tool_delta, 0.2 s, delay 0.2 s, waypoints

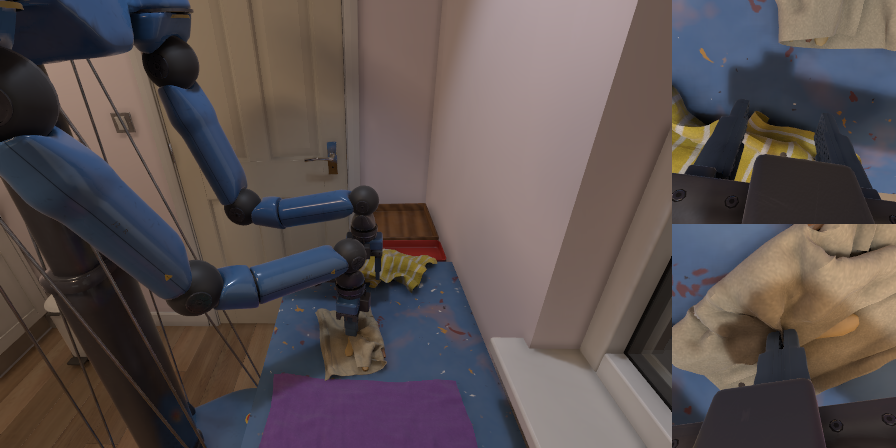R 8 658 641, 0 100 0, -26 0 -97, 2. L 52 597 787, 0 100 0, -100 0 9, 60. Base. Camera 1504, -2 48 87, 100 5 0

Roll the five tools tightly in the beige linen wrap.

R502500496500500492501 L500500500501500500499 B500500500
